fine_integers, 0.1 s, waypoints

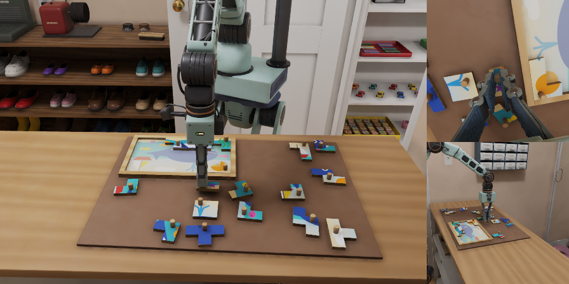R 573 158 52, 0 0 -100, -90 -44 0, 10. Base. Camera 1217 507 618, -76 -37 -54, -44 90 0
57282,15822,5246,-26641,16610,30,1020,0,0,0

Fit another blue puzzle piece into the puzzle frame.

57084,15460,7546,-26662,16546,28,0,38,-4,0
